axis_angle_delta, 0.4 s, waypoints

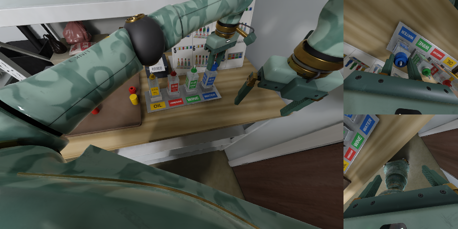R 397 -156 201, -1 0 -100, 0 -100 0, 110. L 612 -17 141, -1 -1 -100, -75 66 0, 35. Base. Head 18 60. Camera 153 21 458, 48 15 -87, 31 -95 0

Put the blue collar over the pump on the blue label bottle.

right position: 0.0 0.0 0.0
left position: 0.0 -0.1 -0.1; rotation: -0.01 -0.01 -1.00 47.4; gripper: 2.5
base: 0.0 0.0 0.0
